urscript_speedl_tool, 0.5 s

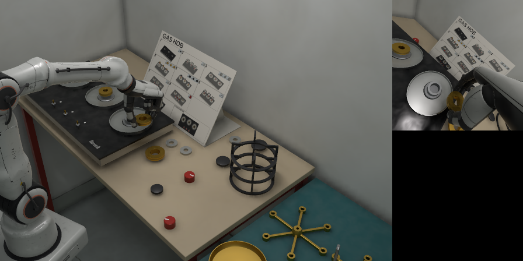R -189 1067 1462, -1 100 -2, 64 2 77, 55, tips 22 29 176, 34 105 178, 9 105 178, -15 60 80, -31 60 73. Base. Camera 1187, 0 61 79, 100 0 0

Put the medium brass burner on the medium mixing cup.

speedl(in_tool([0.132, 0.030, 0.007, 0.01, -0.02, -0.07]), a=5)
rq_move(180)
set_thumb([0.000, 0.000, 0.000])
set_index([0.000, 0.000, 0.000])
set_middle([0.000, 0.000, 0.000])
set_ring([0.000, 0.000, 0.000])
set_little([0.000, 0.000, 0.000])
set_base([0.000, 0.000, 0.000])
